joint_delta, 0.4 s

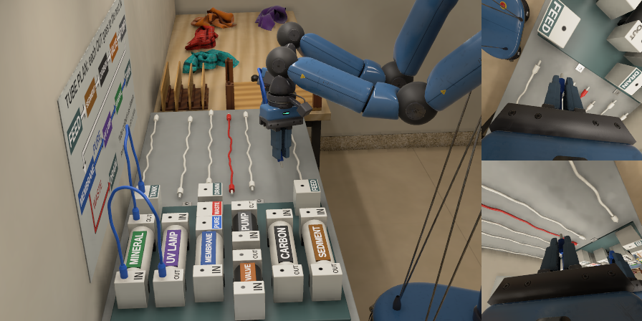R joints 13 13 107 24 -101 -45, 563 -239 127, 37 32 -87, -64 76 0, 13. L joints -29 37 72 -8 -110 -51, 579 -29 121, 4 12 -99, 98 21 7, 13. Torso joints 726. Base. Camera 926 1297 848, -16 -86 -48, -98 20 -3

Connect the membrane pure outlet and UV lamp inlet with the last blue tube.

R402557440488514536488 L629483576654500470487 B500500500
